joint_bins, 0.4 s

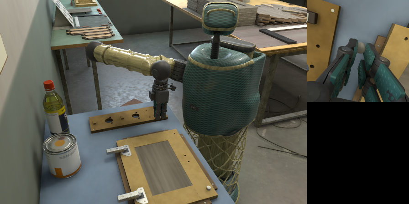R joints 112 32 95 126 115 94 -57, 487 9 79, 0 -1 -100, 46 89 -1, 13. Torso joints 515. Base. Camera 1223 708 778, -60 -60 -53, -71 71 0

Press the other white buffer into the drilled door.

127 99 124 107 123 123 134 1 129 128 128 128
